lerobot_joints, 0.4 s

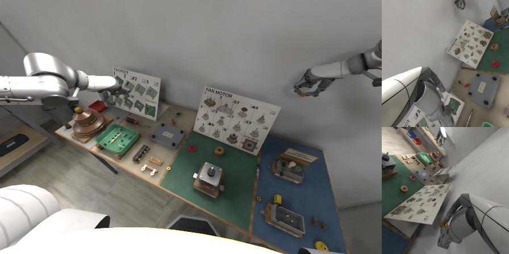R joints 61 84 -47 99 112 -62 -47, 658 -408 362, 24 -7 -97, 35 94 2, 5, tips 17 36 122, 18 66 123, 7 48 70, -11 45 62. L joints 120 106 -134 134 69 -23 13, 547 382 330, 26 8 -96, -71 69 -14, 21, tips 16 -25 122, 17 -77 124, 7 -47 80, -11 -44 71. Torso joints 786. Base. Head 7 49. Camera 132 10 681, 65 8 -75, 13 -99 0
{"right_j1.pos": 61.0, "right_j2.pos": 83.8, "right_j3.pos": -46.7, "right_j4.pos": 98.6, "right_j5.pos": 112.1, "right_j6.pos": -62.0, "right_j7.pos": -46.9, "right_grip.pos": 5, "right_thumb_x.pos": 17.3, "right_thumb_y.pos": 35.8, "right_thumb_z.pos": 121.9, "right_index_x.pos": 18.4, "right_index_y.pos": 66.1, "right_index_z.pos": 123.3, "right_middle_x.pos": 6.9, "right_middle_y.pos": 48.0, "right_middle_z.pos": 69.7, "right_ring_x.pos": -10.7, "right_ring_y.pos": 45.4, "right_ring_z.pos": 61.6, "left_j1.pos": 119.7, "left_j2.pos": 106.0, "left_j3.pos": -133.5, "left_j4.pos": 133.8, "left_j5.pos": 69.1, "left_j6.pos": -23.4, "left_j7.pos": 12.5, "left_grip.pos": 20, "left_thumb_x.pos": 15.5, "left_thumb_y.pos": -24.8, "left_thumb_z.pos": 121.7, "left_index_x.pos": 17.0, "left_index_y.pos": -76.6, "left_index_z.pos": 123.8, "left_middle_x.pos": 6.6, "left_middle_y.pos": -46.9, "left_middle_z.pos": 80.1, "left_ring_x.pos": -10.6, "left_ring_y.pos": -43.6, "left_ring_z.pos": 71.3, "t1.pos": 785.5, "forward.pos": 0.0, "left.pos": 0.0, "turn_left.pos": 0.0, "pan.pos": 7.4, "tilt.pos": 48.7}

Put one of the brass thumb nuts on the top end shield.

{"right_j1.pos": 57.4, "right_j2.pos": 85.3, "right_j3.pos": -50.8, "right_j4.pos": 118.4, "right_j5.pos": 98.4, "right_j6.pos": -45.8, "right_j7.pos": -32.9, "right_grip.pos": 0, "right_thumb_x.pos": 17.2, "right_thumb_y.pos": 40.6, "right_thumb_z.pos": 120.3, "right_index_x.pos": 18.7, "right_index_y.pos": 62.1, "right_index_z.pos": 121.6, "right_middle_x.pos": 6.9, "right_middle_y.pos": 47.5, "right_middle_z.pos": 70.1, "right_ring_x.pos": -10.6, "right_ring_y.pos": 45.0, "right_ring_z.pos": 62.1, "left_j1.pos": 119.7, "left_j2.pos": 106.0, "left_j3.pos": -133.5, "left_j4.pos": 133.7, "left_j5.pos": 69.1, "left_j6.pos": -23.3, "left_j7.pos": 12.5, "left_grip.pos": 20, "left_thumb_x.pos": 15.3, "left_thumb_y.pos": -24.8, "left_thumb_z.pos": 121.7, "left_index_x.pos": 17.0, "left_index_y.pos": -76.5, "left_index_z.pos": 123.8, "left_middle_x.pos": 6.6, "left_middle_y.pos": -47.0, "left_middle_z.pos": 79.6, "left_ring_x.pos": -10.6, "left_ring_y.pos": -43.6, "left_ring_z.pos": 71.4, "t1.pos": 785.4, "forward.pos": 0.0, "left.pos": 0.0, "turn_left.pos": 0.0, "pan.pos": 7.4, "tilt.pos": 48.7}
